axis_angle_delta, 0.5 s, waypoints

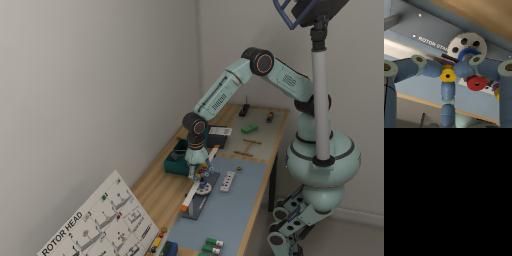R 379 419 121, 0 0 -100, -11 -99 0, 16, tips 0 -16 132, 14 8 132, -13 8 132. Base. Camera -67 1576 1040, 32 -81 -48, -94 -34 -6

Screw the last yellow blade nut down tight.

position: 0.0 0.0 0.0; rotation: -0.02 0.03 1.00 4.4; gripper: 2.3; thumb: 0.0 -0.3 0.0; index: 0.3 0.2 0.0; middle: -0.3 0.2 0.0
